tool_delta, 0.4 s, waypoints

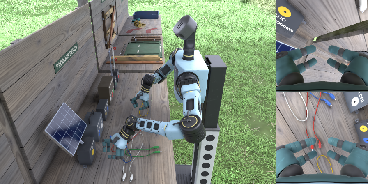R -32 852 1270, -37 90 -23, -84 -22 49, 24, tips 19 -20 109, 19 20 109, -19 20 109, -19 -20 109. L -187 832 827, -65 71 -27, 62 29 -73, 25, tips 19 21 109, 19 -21 109, -19 -21 109, -19 21 109. Base. Camera 977, -2 49 87, 100 4 0

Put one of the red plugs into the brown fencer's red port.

R501498499500500500501t500500501i500500500m500500500r500500500 L500502499500500500500t500500501i500500500m500500500r500500500 B511493506
